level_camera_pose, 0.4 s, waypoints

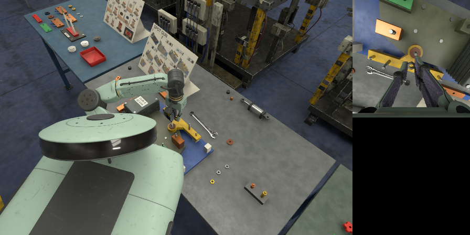R 1 884 699, 1 100 1, -87 0 50, 16. Base. Camera 1005, 0 79 62, 100 0 0
R500721425501600501413500550016 B500500500

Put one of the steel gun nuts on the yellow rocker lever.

R496722421500600500411500546007
